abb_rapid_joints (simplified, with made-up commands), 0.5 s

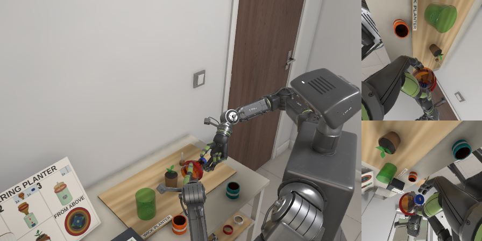R joints 80 62 -90 117 -58 43 -37, 411 -70 224, 18 98 -1, -21 3 -98, 43, tips 15 17 124, 24 74 126, 7 75 126, -10 42 58, -22 41 52. L joints 25 33 -27 130 62 -71 167, 426 25 227, 39 -92 5, -7 2 100, 66, tips 15 -8 124, 24 -88 126, 7 -90 126, -9 -40 59, -21 -40 53. Torso joints 458. Base. Camera 58 805 982, 40 -76 -52, -88 -47 1
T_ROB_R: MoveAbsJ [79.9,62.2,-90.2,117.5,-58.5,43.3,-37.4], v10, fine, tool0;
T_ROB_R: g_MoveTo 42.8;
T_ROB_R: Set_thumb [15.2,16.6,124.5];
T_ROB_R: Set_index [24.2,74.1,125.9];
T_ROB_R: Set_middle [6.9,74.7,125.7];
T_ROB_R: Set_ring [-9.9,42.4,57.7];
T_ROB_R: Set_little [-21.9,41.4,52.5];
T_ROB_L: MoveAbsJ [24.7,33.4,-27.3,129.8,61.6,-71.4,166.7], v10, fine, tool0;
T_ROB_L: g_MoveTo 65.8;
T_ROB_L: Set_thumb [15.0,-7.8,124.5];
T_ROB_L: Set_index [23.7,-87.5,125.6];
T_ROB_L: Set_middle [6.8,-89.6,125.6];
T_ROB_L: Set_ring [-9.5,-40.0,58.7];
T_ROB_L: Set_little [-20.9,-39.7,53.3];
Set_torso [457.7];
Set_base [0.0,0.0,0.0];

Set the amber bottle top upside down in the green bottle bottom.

T_ROB_R: MoveAbsJ [79.7,62.6,-90.0,117.5,-58.1,43.6,-37.9], v10, fine, tool0;
T_ROB_R: g_MoveTo 48.6;
T_ROB_R: Set_thumb [15.2,15.2,124.4];
T_ROB_R: Set_index [24.1,79.2,125.5];
T_ROB_R: Set_middle [6.9,78.4,125.6];
T_ROB_R: Set_ring [-9.8,40.7,65.0];
T_ROB_R: Set_little [-21.6,40.1,58.0];
T_ROB_L: g_MoveTo 50.7;
T_ROB_L: Set_thumb [15.6,-17.9,124.4];
T_ROB_L: Set_index [23.2,-82.8,125.7];
T_ROB_L: Set_middle [6.5,-82.8,125.1];
T_ROB_L: Set_ring [-10.3,-41.8,56.2];
T_ROB_L: Set_little [-21.2,-41.2,50.8];
